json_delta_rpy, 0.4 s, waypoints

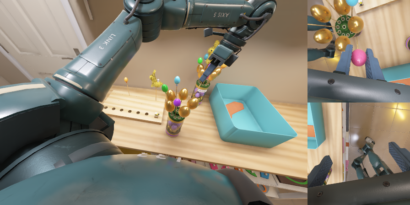R 409 -377 485, -1 0 -100, -70 -72 1, 110. L 510 104 369, -20 26 -95, 98 -5 -21, 25. Base. Head 37 46. Camera 93 49 599, 56 42 -72, 60 -80 0

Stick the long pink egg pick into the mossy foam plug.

{"right": {"position": {"x": 0.2, "y": 0.2, "z": -0.3}}, "left": {"position": {"x": -5.6, "y": 2.7, "z": -1.7}, "rotation": {"roll": -0.1, "pitch": 0.1, "yaw": 0.0}, "grip": 0.20}, "base": {"forward": 0.0, "left": -0.1, "turn_left": 0.0}}
